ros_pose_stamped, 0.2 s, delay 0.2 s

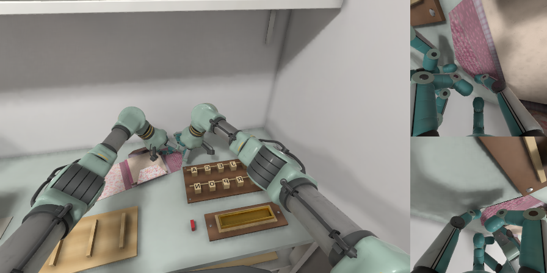R 710 17 19, 29 33 -90, -36 91 22, 11, tips 0 -3 148, 17 10 109, -16 10 109. L 723 77 13, 26 -44 -86, -43 75 -51, 10, tips 0 -1 146, 16 -10 108, -16 -10 108. Base. Camera 112 -8 565, 78 -8 -62, -10 -100 0
right_pose: {position: {x: 0.7096, y: 0.0173, z: 0.0186}, orientation: {x: -0.163, y: 0.961, z: 0.144, w: 0.173}}
right_gripper: {position: 0.0110}
right_thumb: {thumb_x: 0.0000, thumb_y: -0.0025, thumb_z: 0.1480}
right_index: {index_x: 0.0166, index_y: 0.0098, index_z: 0.1088}
right_middle: {middle_x: -0.0162, middle_y: 0.0095, middle_z: 0.1086}
left_pose: {position: {x: 0.7231, y: 0.0768, z: 0.0127}, orientation: {x: -0.251, y: 0.932, z: -0.252, w: 0.070}}
left_gripper: {position: 0.0100}
left_thumb: {thumb_x: 0.0000, thumb_y: -0.0011, thumb_z: 0.1460}
left_index: {index_x: 0.0162, index_y: -0.0097, index_z: 0.1080}
left_middle: {middle_x: -0.0164, middle_y: -0.0097, middle_z: 0.1079}
base: {forward: 0.0000, left: 0.0000, turn_left: 0.000}

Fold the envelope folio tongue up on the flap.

right_pose: {position: {x: 0.7090, y: 0.0198, z: 0.0206}, orientation: {x: -0.162, y: 0.961, z: 0.145, w: 0.172}}
right_gripper: {position: 0.0097}
right_thumb: {thumb_x: 0.0000, thumb_y: 0.0000, thumb_z: 0.1470}
right_index: {index_x: 0.0167, index_y: 0.0098, index_z: 0.1087}
right_middle: {middle_x: -0.0163, middle_y: 0.0097, middle_z: 0.1091}
left_pose: {position: {x: 0.7219, y: 0.0775, z: 0.0073}, orientation: {x: -0.252, y: 0.933, z: -0.249, w: 0.067}}
left_gripper: {position: 0.0158}
left_thumb: {thumb_x: 0.0000, thumb_y: 0.0101, thumb_z: 0.1520}
left_index: {index_x: 0.0163, index_y: -0.0099, index_z: 0.1084}
left_middle: {middle_x: -0.0168, middle_y: -0.0097, middle_z: 0.1084}
base: {forward: 0.0000, left: 0.0001, turn_left: 0.000}
